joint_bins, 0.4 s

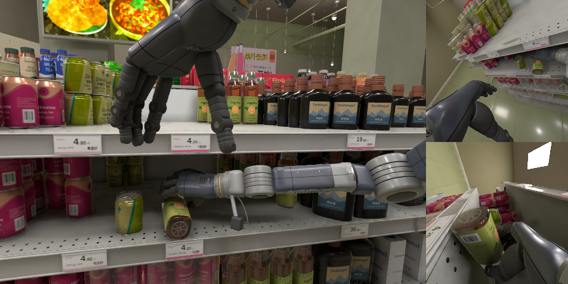R joints 32 51 -73 61 -14 -11 23, 750 -160 56, 77 -19 -61, 55 69 48, 52, tips 16 10 125, 21 78 125, 4 76 125, -12 69 121, -28 74 109. L joints 33 93 -65 102 63 -99 61, 508 106 269, 0 0 -100, -100 0 0, 96, tips 15 12 123, 21 -106 124, 4 -106 125, -13 -107 122, -28 -104 102. Torso joints 761. Camera 333 319 299, 52 -84 -13, -85 -53 2

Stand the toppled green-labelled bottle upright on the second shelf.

132 122 128 145 119 108 121 99 128 128 128 128 128 128 128 128 128 128 128 128 128 128 128 128 128 128 127 128 128 128 255 128 128 128 128 128 128 128 128 128 128 128 128 128 128 128 128
